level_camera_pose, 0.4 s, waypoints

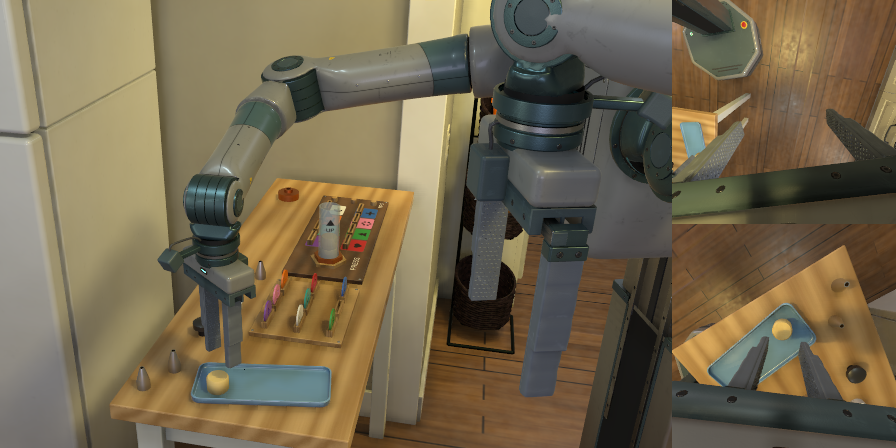R -159 678 967, 1 100 0, -65 1 76, 47. L 153 334 517, 0 100 0, 11 0 -99, 128. Base. Camera 1548, 1 42 91, 100 -3 0
R460670492501600500435501576047 L538584379500600500511500401128 B500500500

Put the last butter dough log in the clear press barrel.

R458673488501600500434500575047 L538583379500600500511500401128
